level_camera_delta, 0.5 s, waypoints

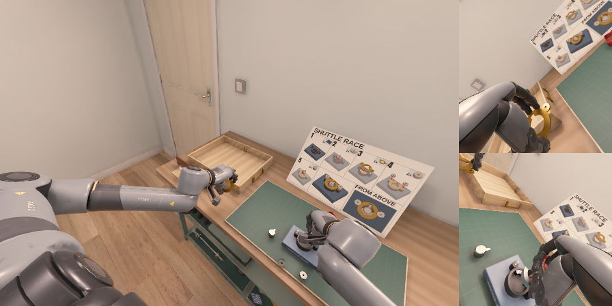R 267 540 309, 1 100 8, 24 -8 97, 0, tips 17 37 107, 24 53 109, 6 45 64, -14 43 56. L -10 512 502, 12 94 33, -65 32 -69, 51, tips 17 -12 124, 27 -80 125, 6 -80 125, -14 -43 57. Camera 1439, 0 57 82, 100 0 0

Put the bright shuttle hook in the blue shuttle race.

R497527502487539504500t500504499i500496498m500500500r500500500 L500500500500500500485t500488499i500504500m500506499r500499500
